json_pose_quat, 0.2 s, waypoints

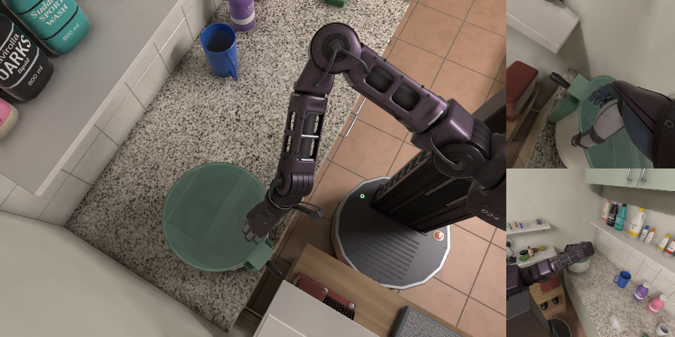R 363 -432 197, -3 1 -100, 95 -31 -4, 66, tips 13 0 104, 18 79 105, 3 79 105, -11 79 102, -23 78 91. Camera 462 -354 1111, -22 -19 -96, -50 86 -6
{"arm": {"position": [0.363, -0.432, 0.197], "rotation": [0.015, -0.810, -0.586, 0.010], "gripper": 0.066, "thumb": [0.013, 0.000, 0.104], "index": [0.018, 0.079, 0.105], "middle": [0.003, 0.079, 0.105], "ring": [-0.011, 0.079, 0.102], "little": [-0.023, 0.078, 0.091]}}

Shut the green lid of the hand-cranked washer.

{"arm": {"position": [0.363, -0.431, 0.226], "rotation": [0.022, -0.810, -0.586, 0.016], "thumb": [0.013, -0.001, 0.104], "index": [0.018, 0.078, 0.106], "little": [-0.023, 0.080, 0.089]}}
